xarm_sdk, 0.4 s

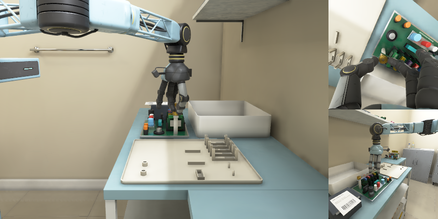R 754 184 115, 0 0 -100, -54 84 0, 24, tips 0 -25 175, 30 95 176, 0 23 178, -30 95 176. Camera 830 -856 321, -12 97 -20, 99 12 0
arm.set_servo_cartesian([753.9, 184.5, 115.0, -179.8, 0.0, -147.3])
arm.set_gripper_position(137)
arm.move_thumb(0.0, -24.8, 175.0)
arm.move_index(30.3, 95.3, 175.8)
arm.move_middle(0.0, 23.0, 177.6)
arm.move_ring(-30.3, 95.1, 176.2)

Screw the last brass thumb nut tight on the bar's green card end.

arm.set_servo_cartesian([753.8, 183.8, 115.4, -179.9, 0.0, -109.2])
arm.set_gripper_position(173)
arm.move_thumb(0.0, -27.7, 175.1)
arm.move_index(30.3, 117.2, 162.5)
arm.move_middle(0.0, 26.4, 177.7)
arm.move_ring(-30.3, 115.0, 164.8)
